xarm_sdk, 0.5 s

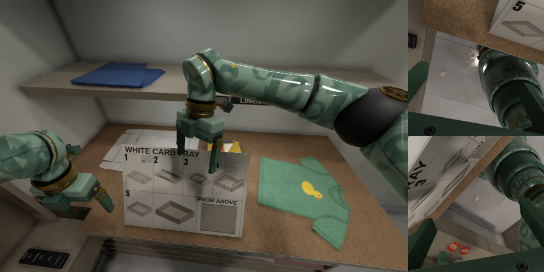R 410 57 314, -27 8 -96, -56 -82 9, 101. L 306 338 207, 0 0 -100, 8 -100 0, 110. Base. Head 6 40. Camera 137 9 624, 76 7 -65, 10 -100 0
right.set_servo_cartesian([410.4, 57.3, 313.6, 174.5, 15.3, -35.7])
right.set_gripper_position(778)
left.set_servo_cartesian([305.9, 337.8, 207.4, -179.7, -0.3, 4.5])
left.set_gripper_position(850)
base.move(0.0, 0.0, 0.0)
head.move(5.6, 40.2)

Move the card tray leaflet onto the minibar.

right.set_servo_cartesian([425.4, 68.7, 314.8, 169.3, 20.3, -52.0])
right.set_gripper_position(755)
left.set_servo_cartesian([305.9, 337.7, 207.5, -179.7, -0.3, 4.5])
base.move(0.0, 0.1, 0.0)
